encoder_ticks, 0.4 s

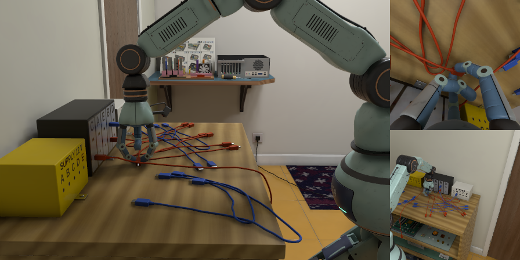R joints -1 38 75 7 57 -101, 572 33 835, -2 10 -99, -13 99 10, 19, tips 0 28 101, 12 1 142, -12 1 143. Torso joints 185. Base. Camera 405 944 1160, 2 -96 -26, -100 -2 -1
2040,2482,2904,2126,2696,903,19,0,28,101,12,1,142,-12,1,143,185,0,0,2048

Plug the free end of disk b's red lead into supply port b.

2041,2461,2890,2124,2732,907,4,0,28,101,-5,0,134,5,0,134,185,0,0,2048
